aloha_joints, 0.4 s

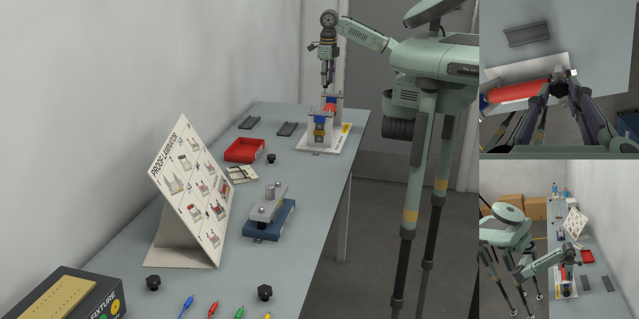R joints 76 108 -62 93 112 -115 -162, 640 -204 208, 1 0 -100, 15 -99 0, 32. Torso joints 562. Base. Camera -362 1529 735, 59 -69 -41, -77 -64 -3
[1.325, 1.889, -1.084, 1.626, 1.949, -2.008, -2.824, 0.26, 0.562, 0.000, 0.000, 0.000]

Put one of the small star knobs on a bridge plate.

[1.349, 1.919, -1.138, 1.644, 1.978, -1.946, -2.840, 0.20, 0.563, 0.000, 0.000, 0.000]
